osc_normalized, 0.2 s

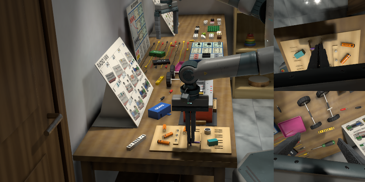R 573 -320 258, 0 0 -100, 82 58 0, 128. L 684 449 45, 0 0 -100, 94 -35 0, 3. Base. Camera 1076 1739 760, -14 -92 -36, -98 18 -6

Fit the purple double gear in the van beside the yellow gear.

[0.000, 0.000, 0.000, 0.000, 0.000, 0.000, -1.00, 0.001, -0.003, 0.036, 0.000, 0.000, 0.000, 1.00, 0.000, 0.000, 0.000]
